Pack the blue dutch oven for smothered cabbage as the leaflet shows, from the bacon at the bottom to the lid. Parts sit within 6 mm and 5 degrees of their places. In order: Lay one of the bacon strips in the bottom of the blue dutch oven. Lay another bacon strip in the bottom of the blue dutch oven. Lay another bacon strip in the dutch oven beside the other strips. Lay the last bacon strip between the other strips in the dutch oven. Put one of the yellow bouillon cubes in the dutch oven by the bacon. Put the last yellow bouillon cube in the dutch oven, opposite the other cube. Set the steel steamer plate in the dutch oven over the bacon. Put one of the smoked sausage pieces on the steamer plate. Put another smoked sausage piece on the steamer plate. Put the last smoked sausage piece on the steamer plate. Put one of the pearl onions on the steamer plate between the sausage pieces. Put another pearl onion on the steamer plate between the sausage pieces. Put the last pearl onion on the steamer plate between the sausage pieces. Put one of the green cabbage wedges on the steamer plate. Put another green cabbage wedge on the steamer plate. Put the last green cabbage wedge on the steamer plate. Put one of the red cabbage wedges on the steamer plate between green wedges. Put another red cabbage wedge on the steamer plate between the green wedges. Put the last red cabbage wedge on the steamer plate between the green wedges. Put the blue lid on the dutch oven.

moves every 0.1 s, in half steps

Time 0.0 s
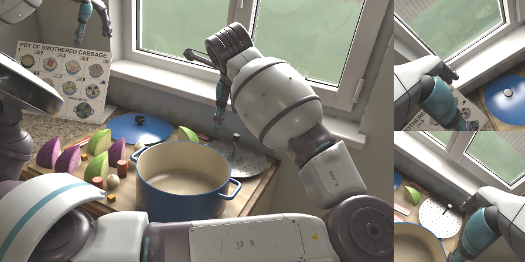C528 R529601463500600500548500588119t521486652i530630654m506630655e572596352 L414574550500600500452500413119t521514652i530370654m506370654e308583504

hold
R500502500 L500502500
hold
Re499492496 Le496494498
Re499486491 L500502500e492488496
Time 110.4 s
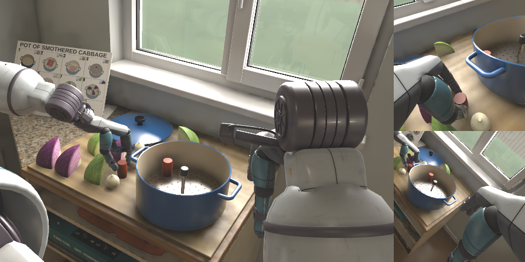C528 R533594370500600500511500599119t521486652i530630654m506630654e538625272 L451652472524594477430501429012t522465653i523419655m509446586e304590482

Lt500495499m500500496
hold
L500492500m500499497
L500476500
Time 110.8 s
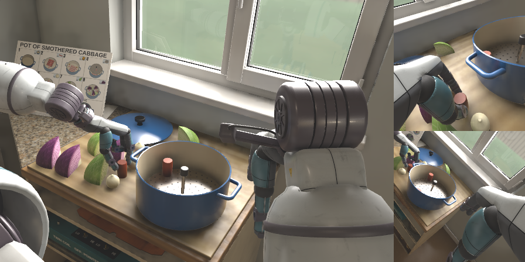C528 R533594370500600500511500599119t521486652i530630654m506630654e538625272 L451651472524594477430501429012t521465653i523419655m509445581e304590482

L500450500
L499422498e500458500
L503398498e501442502
L509384496500498500500e514438503
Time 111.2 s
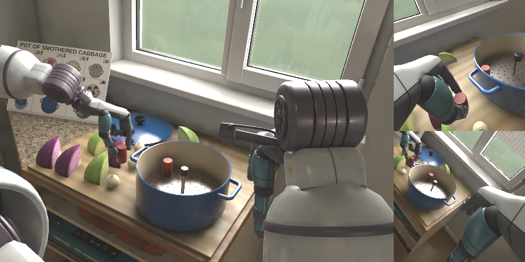C528 R533594370500600500511500599119t521486652i530630654m506630654e538625272 L452634472525594477430501429013t521465653i523419655m509445581e304583482

L528388491500492500500e533442509
L552400481500484500500e567446517
L580426472499476503500e605454525
L602458464499470503500e636458525
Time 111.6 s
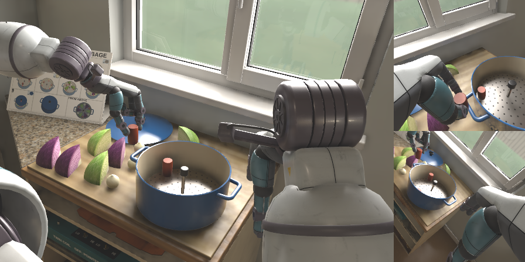C528 R533594370500600500511500599119t521486652i530630654m506630654e538625272 L463616468527594480439500420013t521465653i523419655m509445581e316572485

L614484461501466502500e659468519
L617500458502464499500e665476510
L616506457502462499500e670484500
L617506458502462499500e673486487
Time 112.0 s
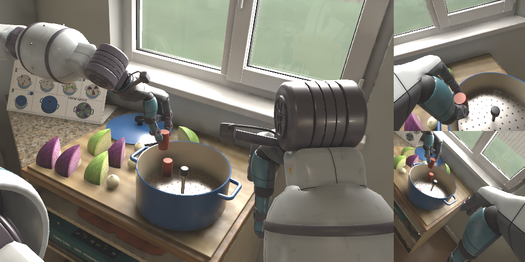C528 R533594370500600500511500599119t521486652i530630654m506630654e538625272 L487615460531594487461500408013t521465653i523419655m509445581e348567488

L619504457503464501500e674486475
L619506457501464502500e669486464
L619506457503464501500e664486453
L615508459503464501500e657496443
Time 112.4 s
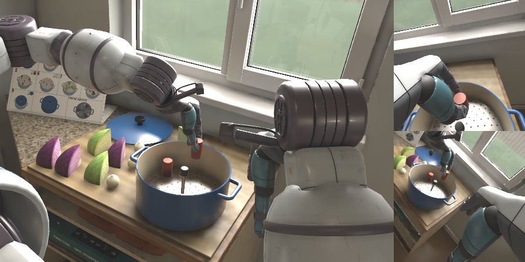C528 R533594370500600500511500599119t521486652i530630654m506630654e538625272 L507616453532594494482500402013t521465653i523419655m509445581e381564481

L600506462502468499500e636496443
L579504470502476499500
L549502483502484499500
L522502492
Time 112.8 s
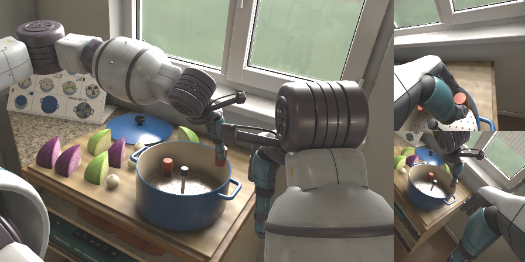C528 R534594370500600500511500599119t521486652i530630654m506630654e538625272 L525617447533595500501500400013t521465653i523419655m509445581e403564471

hold
hold
hold
L500518500502500499500
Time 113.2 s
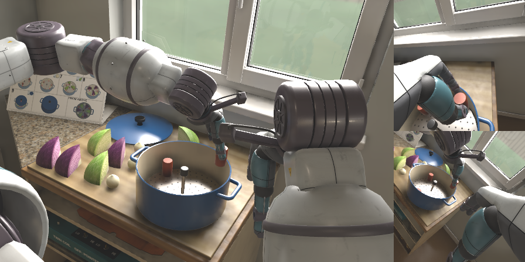C528 R533594370500600500511500599119t521486652i530630654m506630654e538625272 L525617447533594501501500400013t521465653i523419655m509445581e404564471

L501538502501500497500
L501562502e501530504
L499572503
L498578501
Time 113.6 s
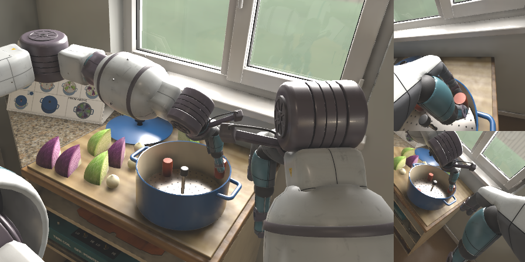C528 R533594370500600500511500599119t521486652i530630654m506630654e538625272 L525629447534594501501500400013t521465653i523419655m509445581e404570471

L500578500t502495499e504544502
L500568500e503532501
L500554500
L499538498
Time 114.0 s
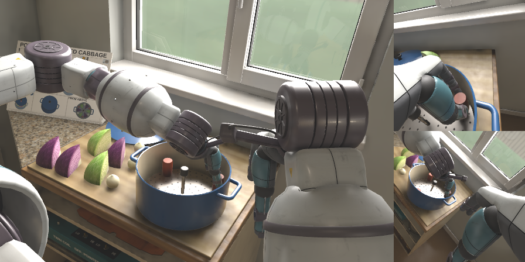C528 R533594370500600500511500599119t521486652i530630654m506630654e538625272 L525642447534594501501500400013t522465653i523419655m509445581e405577472

L499526498t500496499i500504499
L500512500t500499500i500502500
Lt500501500i500499500
hold
Lt500501500i500499500
Lt500501500i500499500
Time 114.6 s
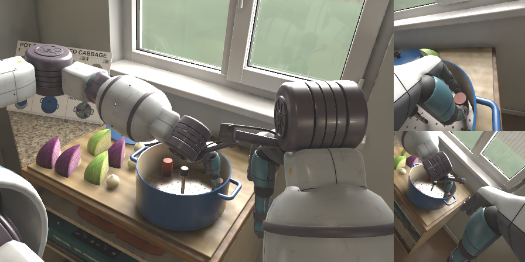C528 R533594370500600500511500599119t521486652i530630654m506630654e538625272 L525645447534594501501501400015t522467653i523417655m509445581e405579472

Lt500503500i500497500
Lt500507500i499494500m500501504
Li499494500m500500507
Lt499503500m500500508
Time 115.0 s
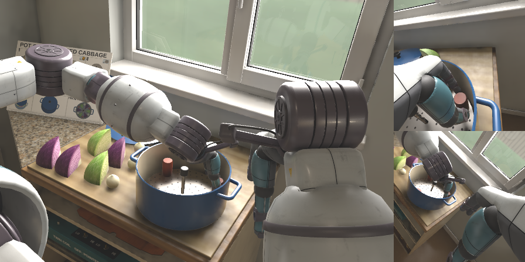C528 R533594370500600500511500599119t521486652i530630654m506630654e538625272 L525645447534594501501501400024t522473653i522411655m509446586e405579472

Lm500500507
hold
Lm500500503
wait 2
L498480501
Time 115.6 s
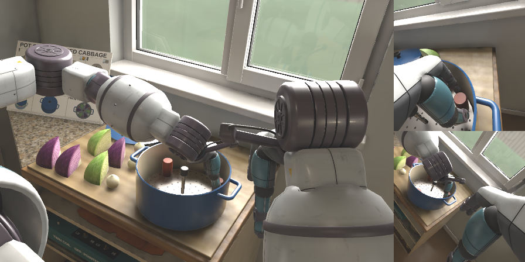C528 R533594370500600500511500599119t521486652i530630654m506630654e538625272 L525645447534594501501501400025t521473653i522410655m509446592e405579472

L492454503499502503500t500501500e489468505
L477426513500508507500t500504500i499497500e475452513
L458414524501516512500t500507500i499494500e450438522
L438414538500524517500e428438530
